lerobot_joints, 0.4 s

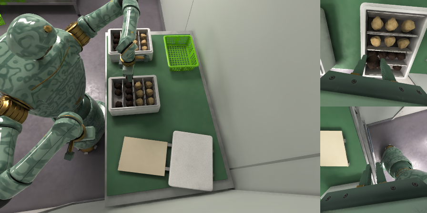R joints 121 51 -82 122 -115 127 88, 426 -206 159, 0 0 -100, -87 -50 -1, 14. L joints 141 43 -108 118 149 -104 123, 440 177 153, 0 1 -100, 35 -94 -1, 39. Torso joints 204. Base. Camera 720 -266 921, -8 41 -91, 92 38 9
{"right_j1.pos": 121.5, "right_j2.pos": 51.1, "right_j3.pos": -82.1, "right_j4.pos": 121.5, "right_j5.pos": -115.1, "right_j6.pos": 127.2, "right_j7.pos": 88.0, "right_grip.pos": 13, "left_j1.pos": 141.1, "left_j2.pos": 43.3, "left_j3.pos": -107.5, "left_j4.pos": 118.0, "left_j5.pos": 149.4, "left_j6.pos": -104.4, "left_j7.pos": 123.2, "left_grip.pos": 35, "t1.pos": 203.5, "forward.pos": 0.0, "left.pos": 0.0, "turn_left.pos": 0.0}

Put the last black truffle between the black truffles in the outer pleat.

{"right_j1.pos": 121.4, "right_j2.pos": 51.0, "right_j3.pos": -82.0, "right_j4.pos": 121.5, "right_j5.pos": -115.1, "right_j6.pos": 127.2, "right_j7.pos": 88.1, "right_grip.pos": 13, "left_j1.pos": 141.3, "left_j2.pos": 27.9, "left_j3.pos": -106.6, "left_j4.pos": 116.3, "left_j5.pos": 148.1, "left_j6.pos": -93.3, "left_j7.pos": 137.8, "left_grip.pos": 35, "t1.pos": 203.5, "forward.pos": -0.1, "left.pos": 0.1, "turn_left.pos": 0.0}
